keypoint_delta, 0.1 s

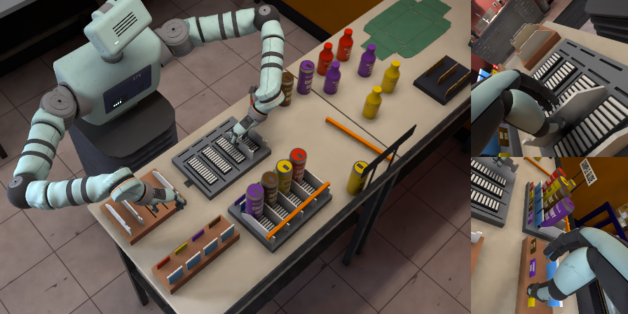R -192 1329 738, 0 100 0, 98 0 19, 46, tips 13 10 104, 20 68 105, 5 69 105. L 15 1434 1054, -5 100 6, 78 0 63, 18, tips 13 -24 104, 20 -55 105, 5 -55 105. Base. Camera 1511, 0 82 57, 100 0 0

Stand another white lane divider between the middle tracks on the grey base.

R500500500495500499504500501t500500500i500500500m500501500 L485473491504500501498500495t500501500i500500500m500499500 B500500500
